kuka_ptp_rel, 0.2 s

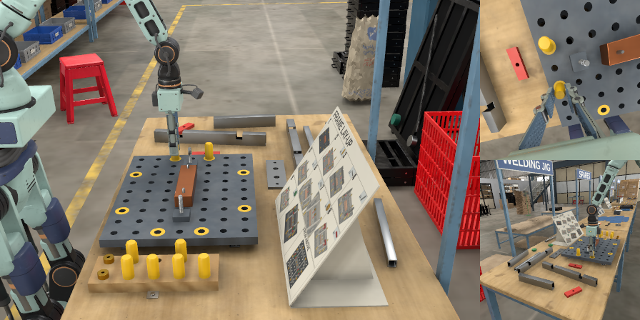R joints -25 39 -10 117 16 25 3, 443 119 901, 0 0 -100, -1 -100 0, 26. Torso joints 450. Base. Camera 634 -1331 1523, 0 91 -42, 100 -1 -2

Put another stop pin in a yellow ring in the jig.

GRIP(37.2)
